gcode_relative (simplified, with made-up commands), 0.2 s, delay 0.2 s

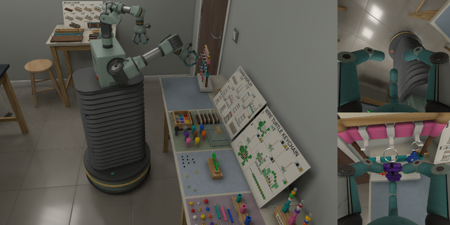R 647 -26 992, 80 -32 -50, -56 -67 -48, 40, tips 0 -30 132, 24 12 132, -24 11 132. L 328 318 1036, 0 0 -100, 76 -65 0, 40, tips 0 28 133, 24 -14 132, -24 -14 132. Base. Camera -226 -1580 1867, 31 73 -61, 93 -37 3

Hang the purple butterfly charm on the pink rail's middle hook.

T1 G91 G1 X7.2 Y-2.1 Z-0.5 A0.0 B0.0 C0.0 S25.1
T2 G91 G1 X0.0 Y0.0 Z0.0 A0.0 B0.0 C0.0 S40.1
